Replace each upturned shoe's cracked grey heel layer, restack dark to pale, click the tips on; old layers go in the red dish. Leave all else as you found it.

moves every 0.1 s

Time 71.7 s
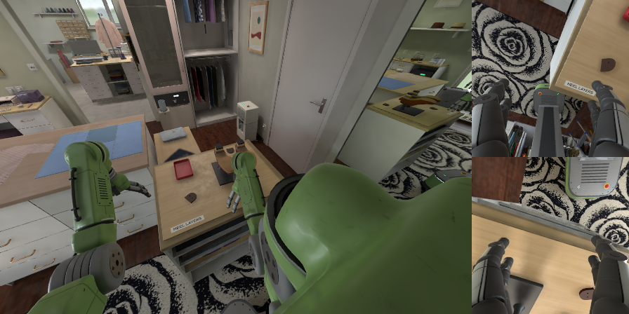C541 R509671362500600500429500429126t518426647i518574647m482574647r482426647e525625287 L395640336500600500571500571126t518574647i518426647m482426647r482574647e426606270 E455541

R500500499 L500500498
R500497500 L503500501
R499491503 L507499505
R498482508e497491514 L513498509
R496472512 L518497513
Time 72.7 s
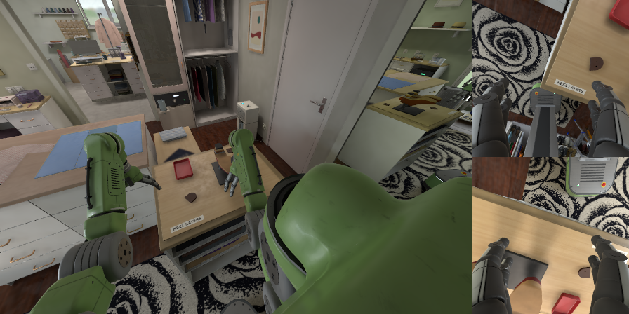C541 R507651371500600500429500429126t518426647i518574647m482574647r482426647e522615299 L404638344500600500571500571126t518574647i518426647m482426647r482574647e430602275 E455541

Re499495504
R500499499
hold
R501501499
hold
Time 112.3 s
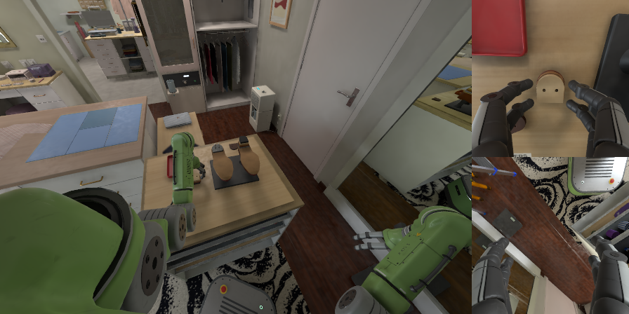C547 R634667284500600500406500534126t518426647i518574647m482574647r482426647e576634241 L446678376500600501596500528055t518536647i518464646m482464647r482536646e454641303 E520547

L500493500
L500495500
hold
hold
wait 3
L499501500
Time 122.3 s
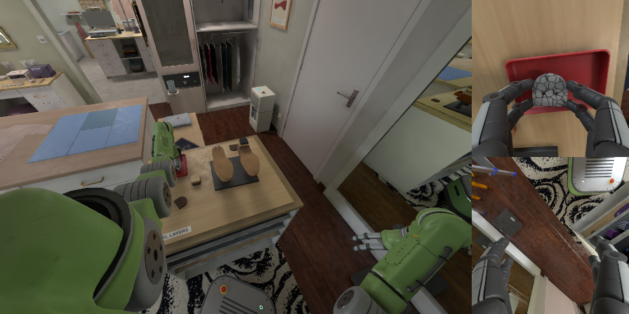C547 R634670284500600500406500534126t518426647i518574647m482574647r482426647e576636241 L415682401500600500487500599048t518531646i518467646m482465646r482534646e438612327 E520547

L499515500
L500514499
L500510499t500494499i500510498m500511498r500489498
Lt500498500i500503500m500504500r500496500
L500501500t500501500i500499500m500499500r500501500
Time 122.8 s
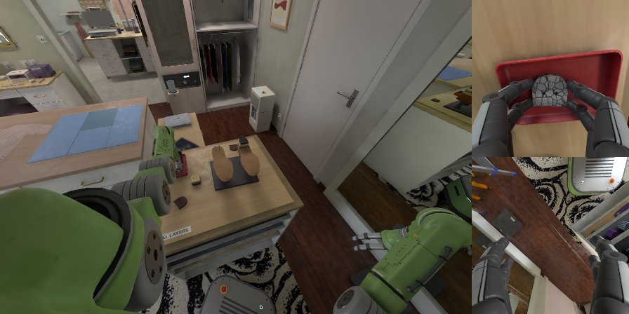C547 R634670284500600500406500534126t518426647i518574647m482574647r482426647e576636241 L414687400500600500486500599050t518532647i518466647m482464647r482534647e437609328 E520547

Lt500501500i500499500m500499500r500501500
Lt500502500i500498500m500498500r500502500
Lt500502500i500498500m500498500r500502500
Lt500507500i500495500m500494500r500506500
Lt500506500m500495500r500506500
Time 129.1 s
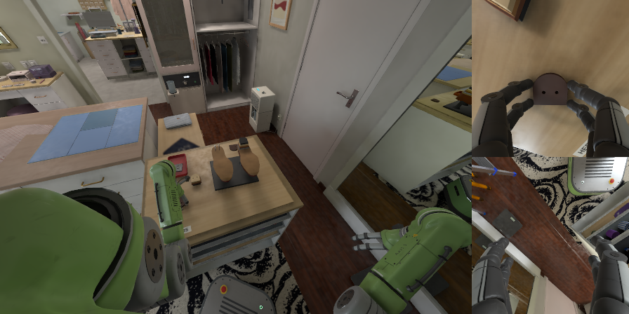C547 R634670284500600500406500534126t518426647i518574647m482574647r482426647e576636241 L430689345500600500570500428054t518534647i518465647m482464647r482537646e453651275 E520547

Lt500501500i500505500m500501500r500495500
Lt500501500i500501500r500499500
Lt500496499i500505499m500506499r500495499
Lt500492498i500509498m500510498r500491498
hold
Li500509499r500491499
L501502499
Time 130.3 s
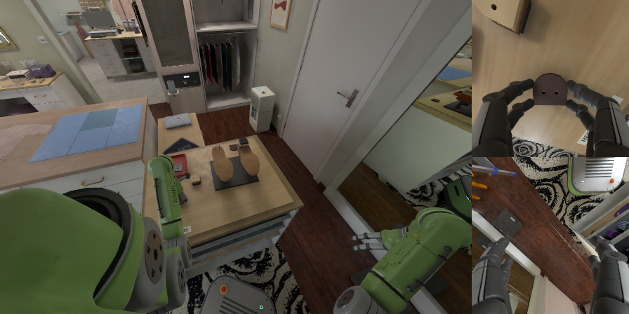C547 R634670284500600500406500534126t518426647i518574647m482574647r482426647e576636241 L431680346500600500559500419049t518532646i518467647m482465646r482535646e453647277 E520547

L509482511500534500500
L510484513500538500500
L511485515500541500500
L511486515500542500500
L512485515500542499500
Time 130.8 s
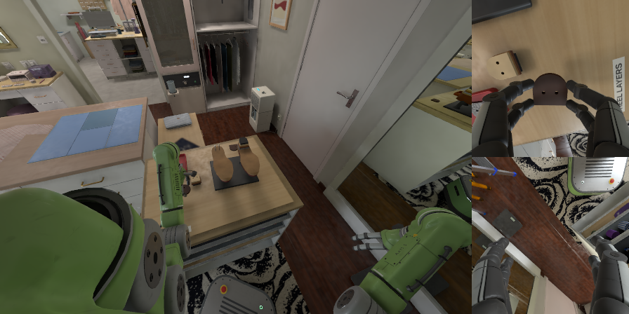C547 R634670284500600500406500534126t518426647i518574647m482574647r482426647e576636241 L437671353500600500491500400049t518532646i518467647m482465646r482535646e453637283 E520547

L512485514500542499500
L511484514501543500500
L511484514501542500500
L511485514501542500500
L511485514500542500500
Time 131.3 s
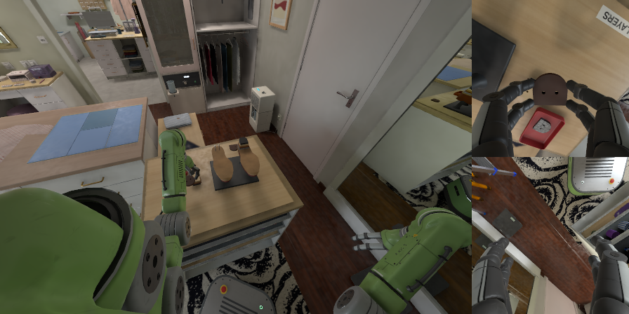C547 R634670284500600500406500534126t518426647i518574647m482574647r482426647e576636241 L444662361500600500421500438049t518532646i518467647m482465646r482535646e454627290 E520547

L511484515500542500500
L511484515500542500500
L511485514501542500500
L511485514501542500500
L512485514500543499500
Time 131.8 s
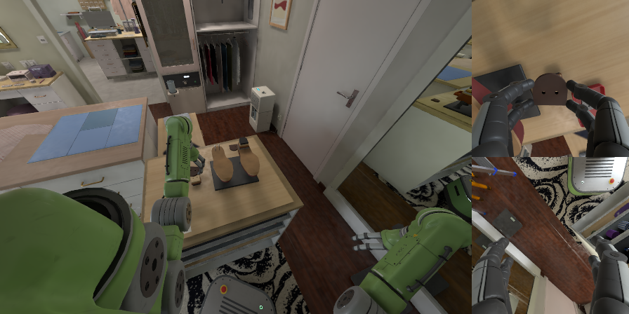C547 R634670284500600500406500534126t518426647i518574647m482574647r482426647e576636241 L450653370500600500401500514049t518532646i518467647m482465646r482535646e456615297 E520547

L512486515500543500500
L512487515501542500500
L512488515501542500500
L512489515501542500500
L513490516500542500500
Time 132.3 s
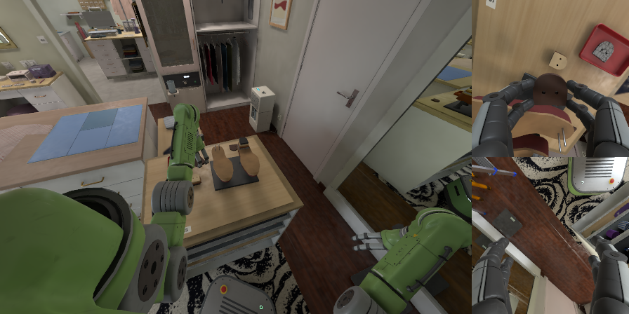C547 R634670284500600500406500534126t518426647i518574647m482574647r482426647e576636241 L457646379500600500442500582049t518532646i518467647m482465646r482535646e458605304 E520547

L513492516500542500500
L513493517501542499500
L514495517501542499500
L514495517501542500500e507488518
L514497518501542500500e507492520
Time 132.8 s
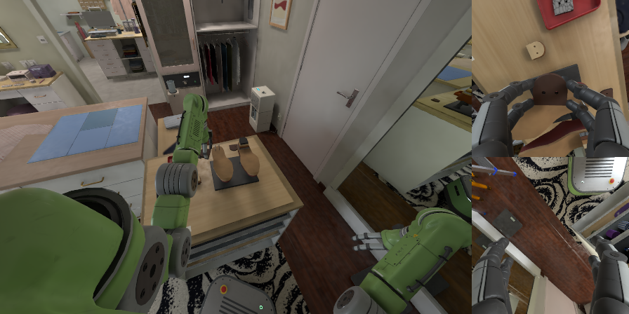C547 R634669284500600500406500534126t518426647i518574647m482574647r482426647e576636241 L465642388500600499519500598049t518532646i518467647m482465646r482535646e461596313 E520547

L514498518501542500500e507493520
L515499518501542500500e508492520
L515500518501542500500e508492520
L514500517501540500500e507491519
L512500515501535499500e507491517
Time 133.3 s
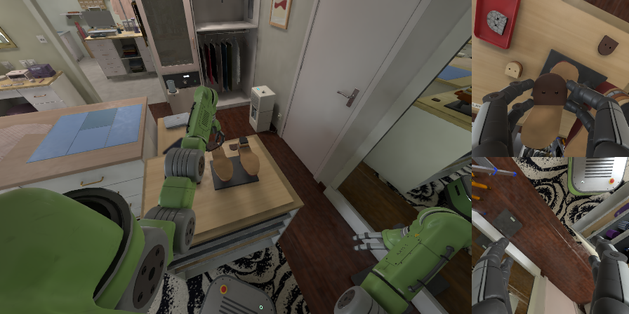C547 R634668284500600500406500534126t518426647i518574647m482574647r482426647e576635241 L473640399500600499583501555049t518532646i518467647m482465646r482535646e465592323 E520547

L510500512501528499500e505494514
L506500508501519500500e504495510
L503500504501512500500
L501500501501506500500
hold
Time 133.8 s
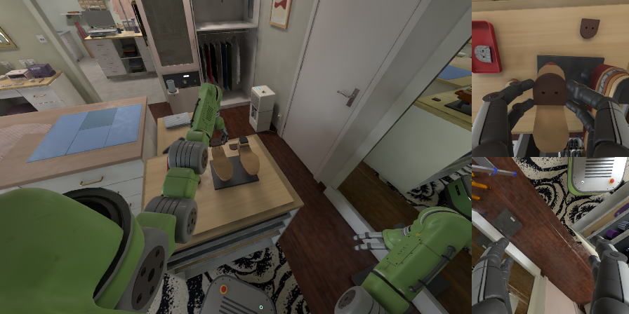C547 R633668284500600500406500534126t518426647i518574647m482574647r482426647e576634240 L476639403500600500597500525049t518532646i518467647m482465646r482535646e467590327 E520547

hold
hold
hold
L500501499
hold
L500502499500501500500
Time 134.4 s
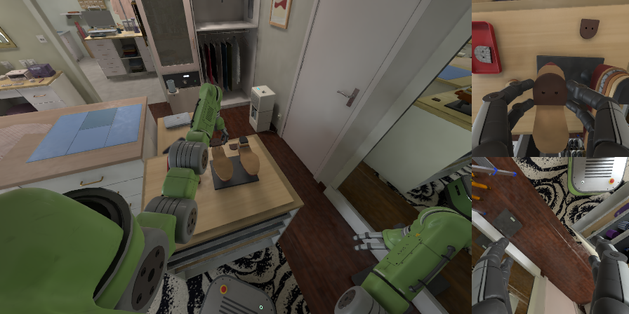C547 R634668284500600500406500534126t518426647i518574647m482574647r482426647e576634241 L476640404500600500597500525049t518532646i518467647m482465646r482535646e467590327 E520547

L500503499500502500500
L500504499e501503504
L500506499e501506504
L500507499e500503503
L500506499e500500502
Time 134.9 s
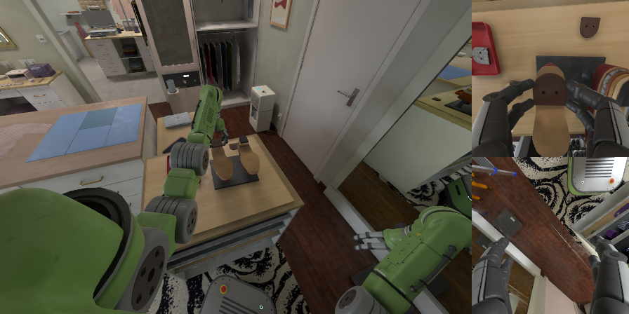C547 R634667284500600500406500534126t518426647i518574647m482574647r482426647e576634241 L477641404500600500597500523049t518532646i518467647m482465646r482535646e467592328 E520547

Le500499502
hold
hold
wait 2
L499499498
hold
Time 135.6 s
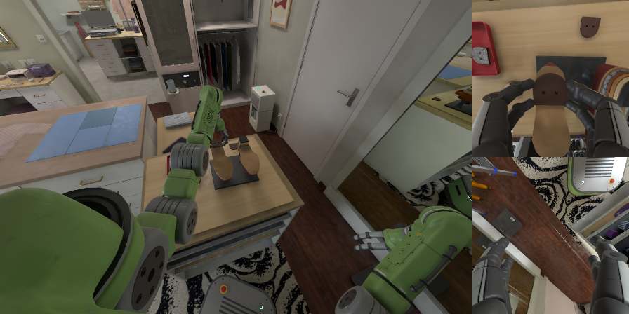C547 R634667284500600500406500534126t518426647i518574647m482574647r482426647e576634241 L477641404500600500597500523049t518532646i518467647m482465646r482535646e467592328 E520547

hold
hold
L500505499
L500510499
L499516499
L499519498
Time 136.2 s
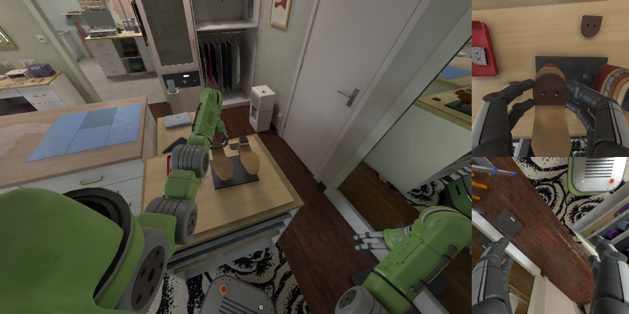C547 R634667284500600500406500534126t518426647i518574647m482574647r482426647e576634241 L477644404500600500597500523049t518532646i518467647m482465646r482535646e467595327 E520547

L499517498
L500511499t500496500i500507499m500507499r500494500
L499506499t500499500i500502500m500503500r500498500
Lt500501500i500499500m500499500r500501500
Li500498500m500498500
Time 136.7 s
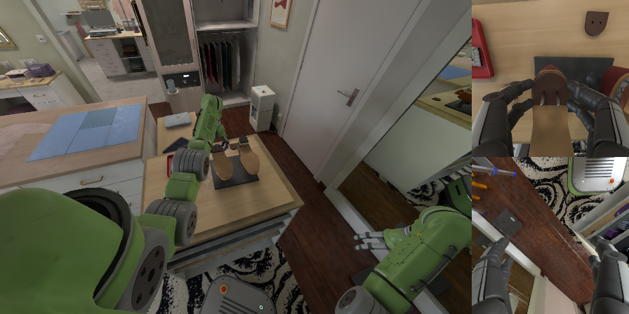C547 R634667284500600500406500534126t518426647i518574647m482574647r482426647e576634241 L476650404500600500597500523052t518534646i518465647m482464647r482536646e467598327 E520547

Lt500501500i500498500m500498500r500502500
Lt500502500i500497500m500497500r500502500
Lt500506500i500495500m500495500r500505500
L500500499m500496500r500504500
Lm500498500r500502500
hold
Lt500501500
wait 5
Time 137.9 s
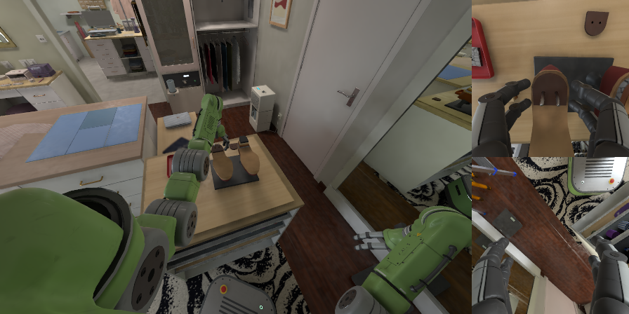C547 R634667284500600500406500534126t518426647i518574647m482574647r482426647e576634241 L477650404500600500597500523064t518540646i518460647m482460647r482540646e467598327 E520547

L499494499
L499486499
L499476498
L498472497t500499500i500501500m500501500r500499500
L492477492i500501500
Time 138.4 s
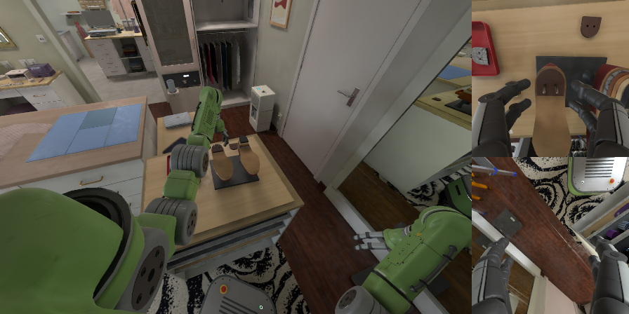C547 R634667284500600500406500534126t518426647i518574647m482574647r482426647e576634241 L476641403500600501597500523064t518540646i518460647m482460647r482540646e467593327 E520547

L485487485i500501500
L475495477499499500500i500499500
L466500470i500499500
L461508465499499500500
L459515463499499500500
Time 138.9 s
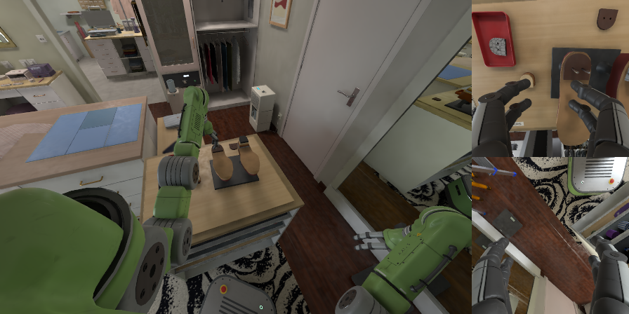C547 R634667284500600500406500534126t518426647i518574647m482574647r482426647e576634241 L462638391500600501597500524063t518539646i518460647m482460647r482540646e460596315 E520547

L464528467499498500500
L471540474
L480551482499499500500
L486555488499499500500
L490550491500499501500
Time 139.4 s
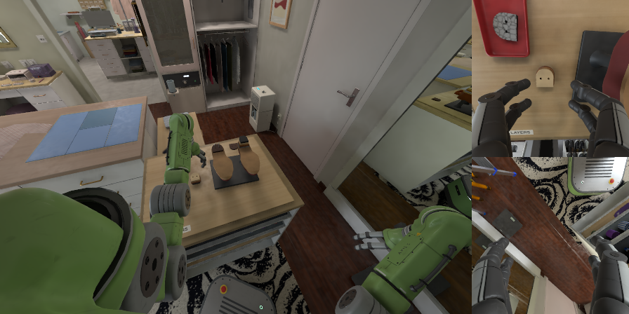C547 R634667284500600500406500534126t518426647i518574647m482574647r482426647e576634241 L448660379501600500596499527063t518539646i518460647m482460647r482540646e455612303 E520547

L493540493500499501500
L495528494500499500500
L497517496
L498508497
L499503498
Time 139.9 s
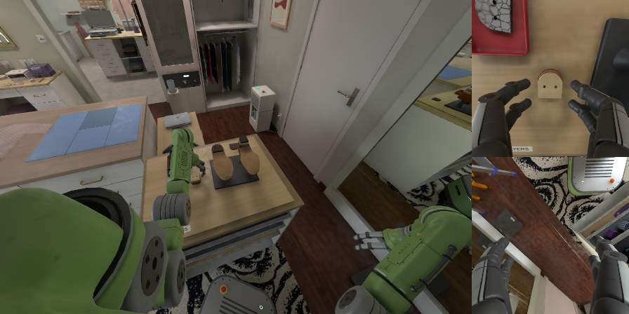C547 R634667284500600500406500534126t518426647i518574647m482574647r482426647e576634241 L445674376500600500596500528063t518539646i518460647m482460647r482540646e454619300 E520547

hold
hold
hold
L500506498
L501511497
L501517498
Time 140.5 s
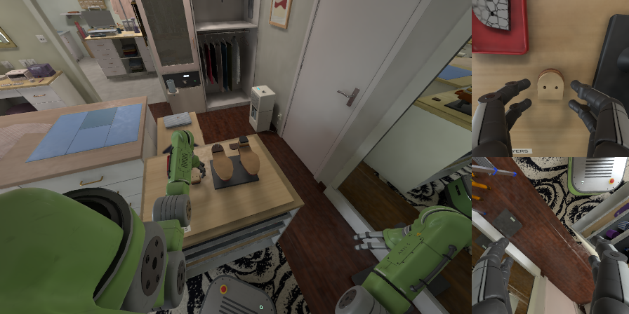C547 R634667284500600500406500534126t518426647i518574647m482574647r482426647e576634241 L446676376500600499596500528063t518539646i518460647m482460647r482540646e454620299 E520547

L500520499t500497500i500503500m500503500r500497500
L500518499t500495500i500505500m500505500r500495500
L500512499t500495500m500505500r500495500
L500506499t500495500i500505500m500505500r500495500
Lt500495500i500505500m500505500r500495500
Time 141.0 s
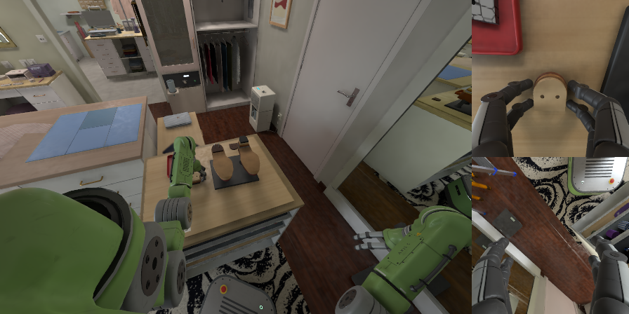C547 R634667284500600500406500534126t518426647i518574647m482574647r482426647e576634241 L446683376500600499596500528054t518535647i518464647m482464647r482536646e454623299 E520547

L499501499t500495500i500505500m500505500r500495500
Lt500501500i500501500m500499500r500500501
Lt500494498i500509498m500509498r500491498
Lt500488497i500518496m500518496r500482496
Lt500482495i500525493m500526493r500475492
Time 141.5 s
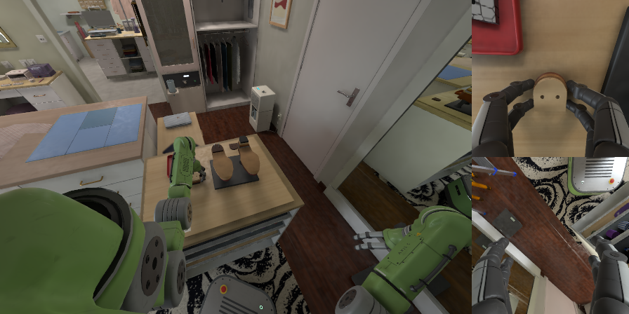C547 R634667284500600500406500534126t518426647i518574647m482574647r482426647e576634241 L446684376500600500596500528047t518531646i518468646m482467646r482532646e454623299 E520547

Lr500476493
Lt500484496
hold
L500499499
L500494499
L500486500
L501475501
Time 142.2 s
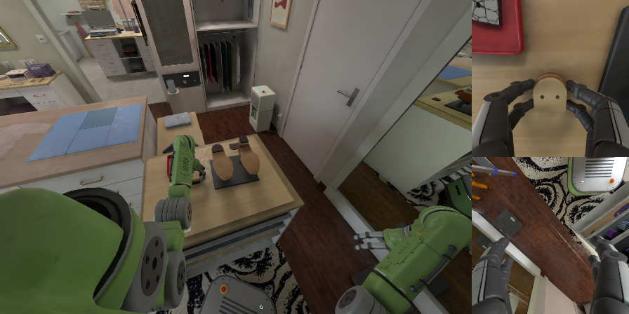C547 R634667284500600500406500534126t518426647i518574647m482574647r482426647e576634241 L446682376500600500596500528046t519531646i518468646m482468646r482532646e454622299 E520547

L503464502
L506453505500501500500
L509446508
L512444510500501500500
L516446513
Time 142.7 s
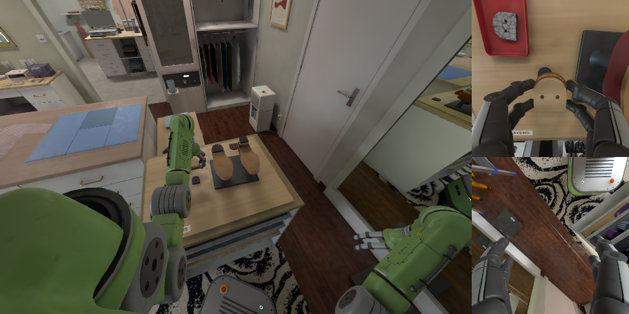C547 R634667284500600500406500534126t518426647i518574647m482574647r482426647e576634241 L450655379500600500596500526046t519531646i518468646m482468646r482532646e455609304 E520547

L522455520500501500500
L529466526
L535480532500501500500
L538491535500501500500
L535497532
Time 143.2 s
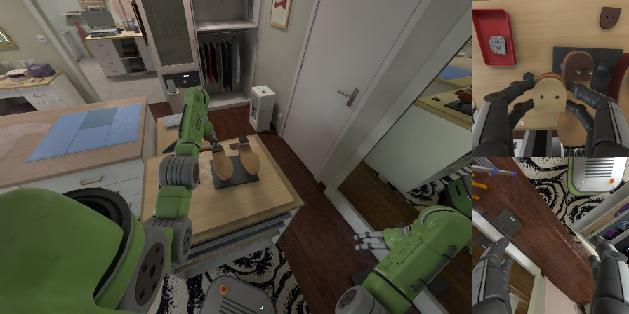C547 R634667284500600500406500534126t518426647i518574647m482574647r482426647e576634241 L464639393500600500597500525046t519531646i518469646m482468646r482532646e463595320 E520547

L529500525
L520501517
L512501510
L505500504
hold
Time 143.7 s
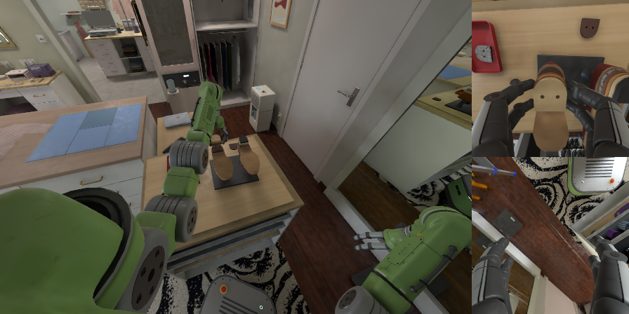C547 R633667284500600500406500534126t518426647i518574647m482574647r482426647e576634240 L476638404500600499597500525046t519531646i518469646m482468646r482532646e467590328 E520547

hold
hold
hold
hold
L500503497500502500500
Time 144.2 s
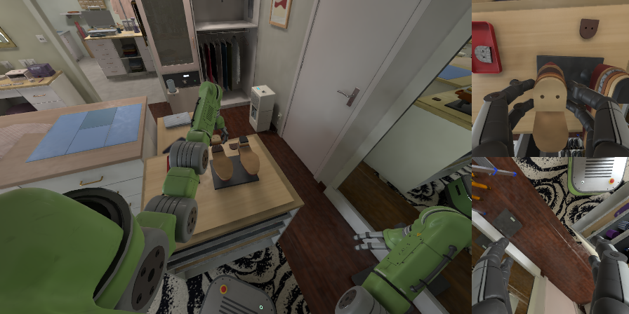C547 R634667284500600500406500534126t518426647i518574647m482574647r482426647e576634240 L477638404500600500597500524046t519531646i518469646m482468646r482532646e467591328 E520547

L500505496
L500506496
L500506498
L500506499
L500506499
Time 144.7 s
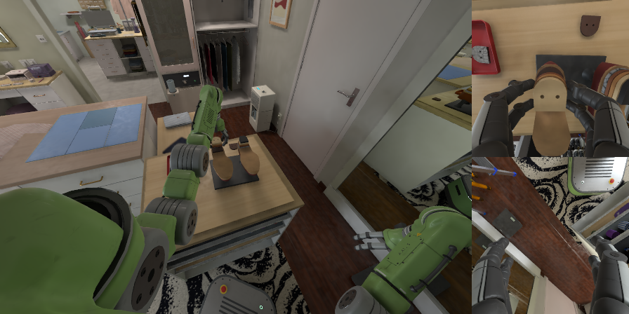C547 R634667284500600500406500534126t518426647i518574647m482574647r482426647e576634241 L477641403500600500597500523046t519531646i518469646m482468646r482532646e468593327 E520547

hold
hold
hold
L499507498
L499514498
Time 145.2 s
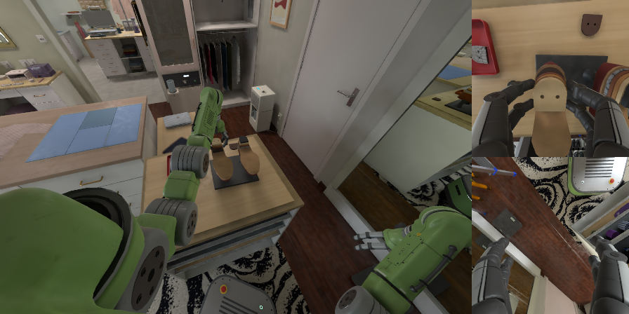C547 R634667284500600500406500534126t518426647i518574647m482574647r482426647e576634241 L477643403500600500597500523046t519531646i518469646m482468646r482532646e468594327 E520547

L499517499
L500515499t500488498i500518496m500518496r500482496
L500509499t500496499i500506499m500506499r500494499
Lt500501500i500499500m500499500r500501500
Lt500501500i500499500m500499500r500501500
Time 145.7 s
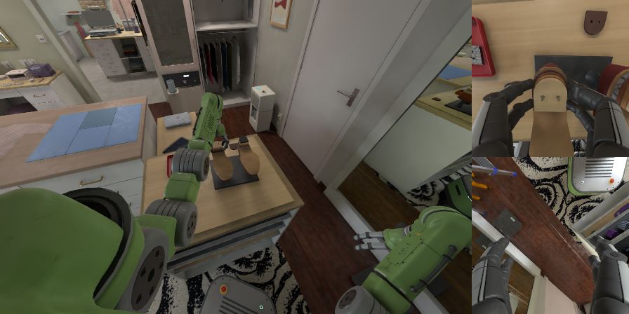C547 R634667284500600500406500534126t518426647i518574647m482574647r482426647e576634241 L477649403500600500597500523050t519533646i518467647m482466646r482534646e467597327 E520547

Lt500502500i500498500m500498500r500502500
Lt500502500i500498500m500498500r500502500
Lt500505500i500495500m500496500r500505500
Lm500496500r500504500
Lm500497500
Lm500499500
Lt500501500
hold
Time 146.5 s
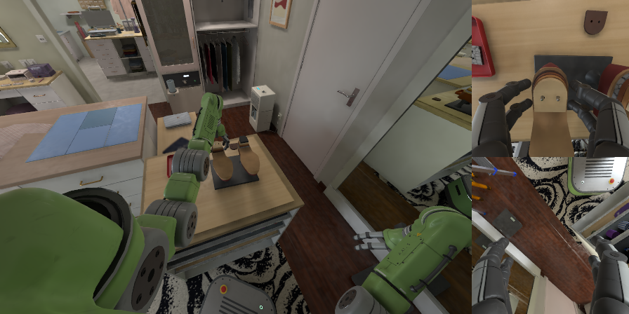C547 R634667284500600500406500534126t518426647i518574647m482574647r482426647e576634241 L477649403500600500597500523061t519538646i518462647m482462646r482538646e468598327 E520547

hold
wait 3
L499494498
L499487498
L499480498
L497476497t500497500i500503500m500503500r500497500
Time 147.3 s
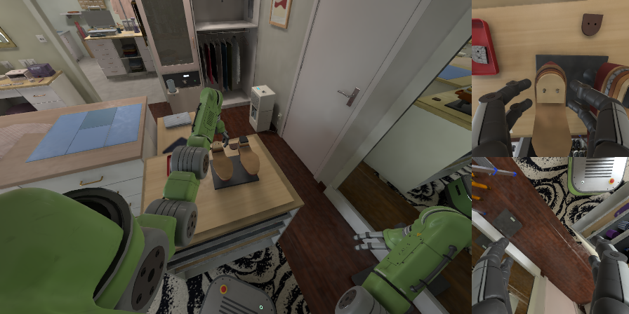C547 R634667284500600500406500534126t518426647i518574647m482574647r482426647e576634241 L477643403500600500597500523061t519538646i518462647m482462646r482538646e467595327 E520547

L492481492t500498500
L484490485t500492500i500511499m500511499r500489499
L475497478t500499500i500501500m500501500r500499500
L468500472t500493499i500510499m500510499r500491499
L463504466500499500500t500501501i500497501m500497501r500503501
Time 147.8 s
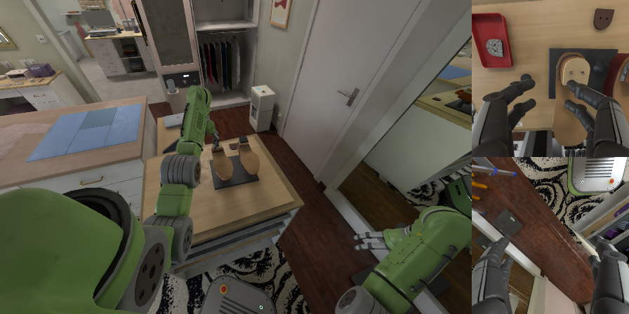C547 R633667284500600500406500534126t518426647i518574647m482574647r482426647e576634240 L467638394500600501597500523049t519533646i518468646m482468646r482532646e462595318 E520547

L461510464t500501500
L465521468499499500500r500504501
L472532474i500498500m500498500
L480544482499499500500
L486553488499498500500
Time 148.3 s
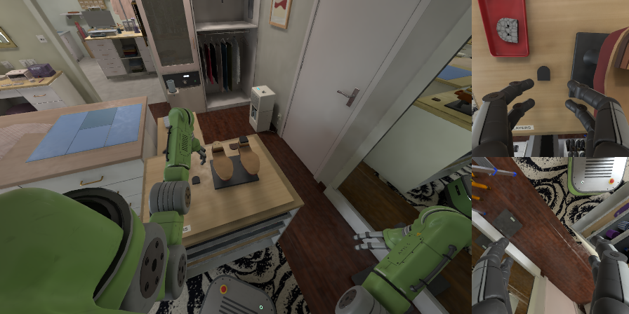C547 R634667284500600500406500534126t518426647i518574647m482574647r482426647e576634241 L450651379501600501597499525052t519534646i518466647m482466647r482534647e456607304 E520547

L490555491
L493552493500499501500
L495545494
L495536495501499500500
L497525496
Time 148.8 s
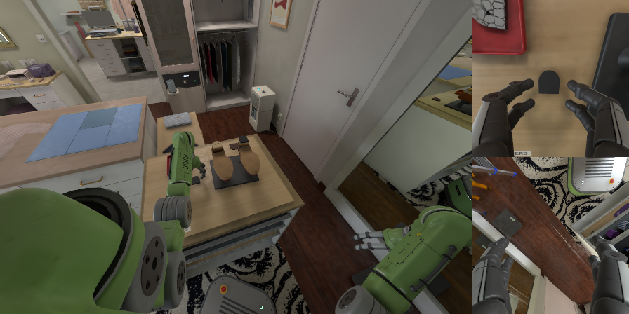C547 R634667284500600500406500534126t518426647i518574647m482574647r482426647e576634241 L446677376500600500596500527052t519534646i518466647m482466647r482534647e454621299 E520547

L498516497
L499508499
hold
hold
L499500499
hold
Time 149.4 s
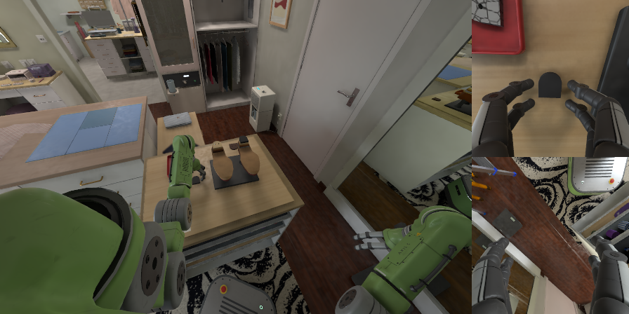C547 R634667284500600500406500534126t518426647i518574647m482574647r482426647e576634241 L446681375500600500596500527052t519534646i518466647m482466647r482534647e454623298 E520547

hold
hold
L499506500500501500500
L499512501500502500500t500498500i500503500m500503500r500497500
L499513501t500495500i500505500m500505500r500495500
L499511500i500505500m500505500r500495500
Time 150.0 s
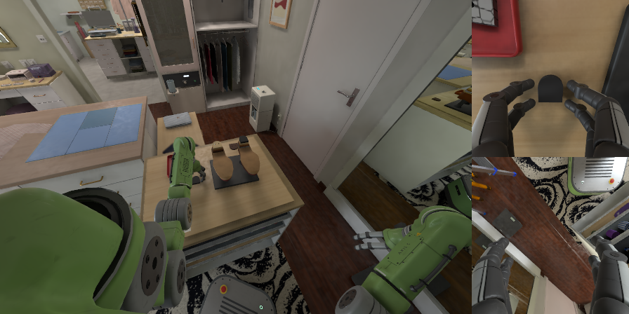C547 R634667284500600500406500534126t518426647i518574647m482574647r482426647e576634241 L445684376500600500597500526049t519533646i518468647m482468647r482532647e454624299 E520547

L499508499t500496500i500506500m500505500r500494500
Lt500496500i500506500m500505500r500494500
L500502499t500496500m500505500
Lt500496501i500506500m500501500r500499500
Lt499500500i500501499m500501499r500498499
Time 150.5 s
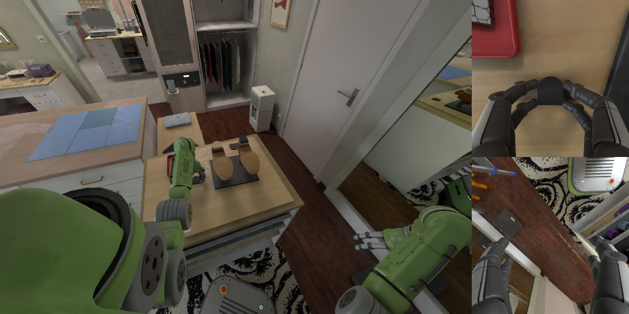C547 R634667284500600500406500534126t518426647i518574647m482574647r482426647e576634241 L445686376500600500597500526037t519527647i518474647m482472647r482529647e454625299 E520547

Lt500496499i500508498m500508498r500491498
Lt500492497i500514496m500515496r500485496
Lt500488496i500518494m500519494r500480494
Lm500517495
Li500516495
L499500499r500481495
L499494499
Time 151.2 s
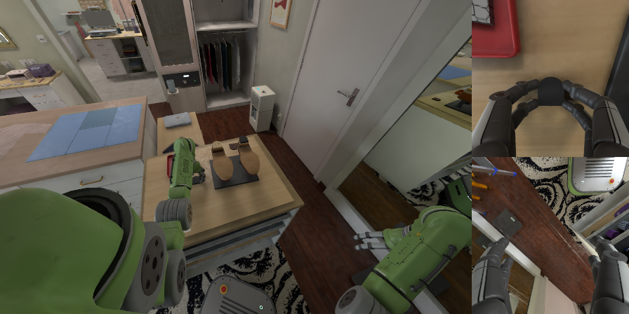C547 R634667284500600500406500534126t518426647i518574647m482574647r482426647e576634241 L445686376500600500597500526034t518526646i518476646m482474646r482528646e454625299 E520547

L500486499
L502474501
L503463502
L507452506
L510445509
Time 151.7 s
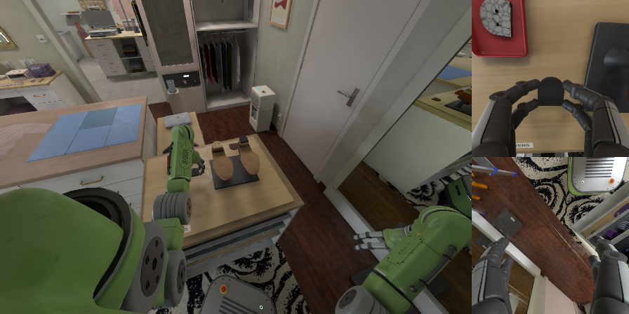C547 R634667284500600500406500534126t518426647i518574647m482574647r482426647e576634241 L447666378500600501597500526034t518526646i518476646m482474646r482528646e455618301 E520547

L513443511499501500500
L516444513
L522452518
L528462524
L535476531500501500500
